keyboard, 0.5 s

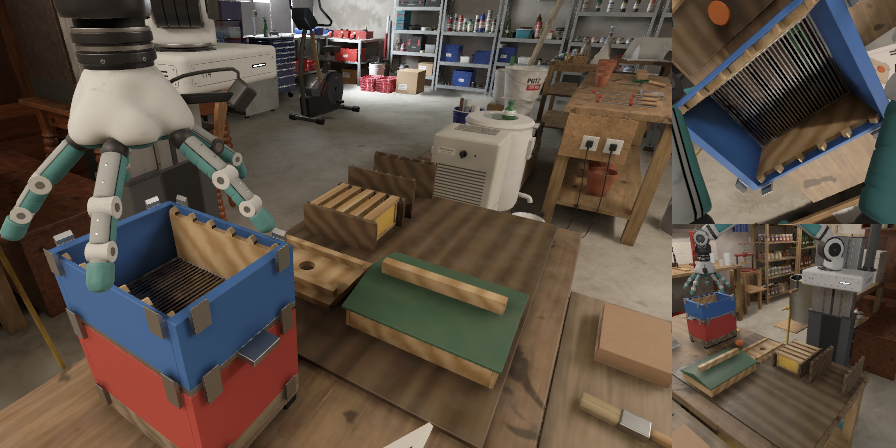R -179 191 364, 1 100 1, -54 1 -84, 158, tips 0 -117 127, 112 -37 129, 69 96 129, -69 96 129, -113 -36 128. Base. Camera 467, 0 47 88, 100 -1 0

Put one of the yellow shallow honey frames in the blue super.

> r12 s1
